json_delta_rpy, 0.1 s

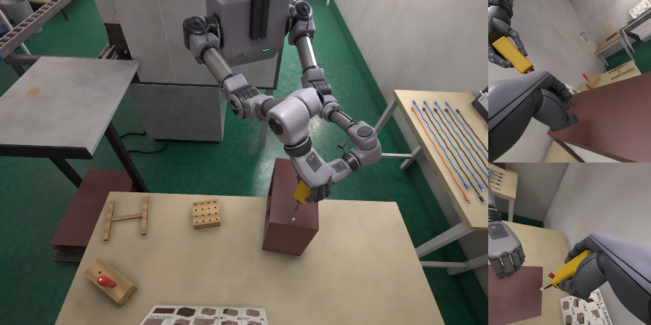R 722 -135 1288, -2 0 -100, 89 45 -1, 34, tips 15 23 124, 23 72 125, 5 73 126, -13 72 122, -32 66 109. L 650 -24 1113, 1 -47 -88, -3 88 -47, 16, tips 15 -31 124, 22 -62 125, 5 -62 125, -12 -63 122, -32 -64 110. Base. Camera 970 -462 1855, -55 27 -79, 41 91 3

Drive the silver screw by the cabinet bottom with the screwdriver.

{"right": {"position": {"x": 0.0, "y": -0.1, "z": -0.7}, "rotation": {"roll": -0.1, "pitch": 0.3, "yaw": 0.1}, "grip": 0.20}, "left": {"grip": 0.18}}
